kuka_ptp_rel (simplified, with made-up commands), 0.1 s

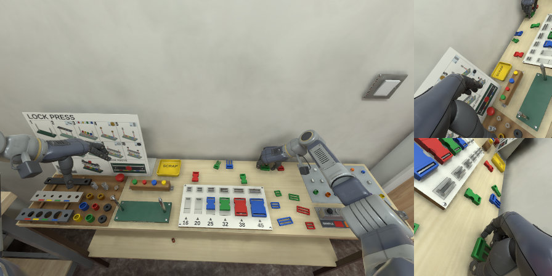R joints 32 59 -62 34 90 -71 -101, 613 -241 816, 17 -1 -99, 9 100 0, 31, tips 15 15 125, 15 78 126, 7 44 75, -10 40 66, -21 39 59. L joints 79 50 -45 107 71 -102 -25, 408 366 1044, 0 0 -100, -87 50 0, 96, tips 15 12 123, 21 -106 124, 4 -106 125, -13 -107 122, -28 -104 102. Torso joints 616. Base. Camera 116 4 1481, 71 3 -70, 5 -100 0

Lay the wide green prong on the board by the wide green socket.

R: GRIP(24.9)
R: SET_thumb({thumb_x 0.0, thumb_y 6.1, thumb_z 0.0})
R: SET_index({index_x 0.0, index_y -6.1, index_z 0.0})
